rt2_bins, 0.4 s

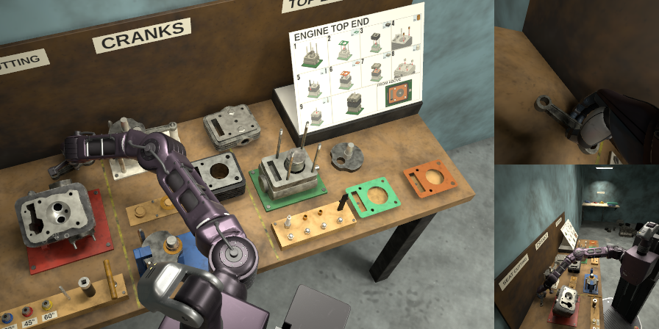R 658 -359 14, 0 1 -100, 85 -52 0, 15, tips 13 27 104, 20 53 105, 5 55 104, -8 34 51, -17 33 46. Base. Camera -72 179 1210, 20 -52 -83, -91 -41 4

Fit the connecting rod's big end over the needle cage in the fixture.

0 124 140 171 128 128 151 255 128 129 128 128 128 128 128 128 128 128 128 126 128 129 127 128 128 128
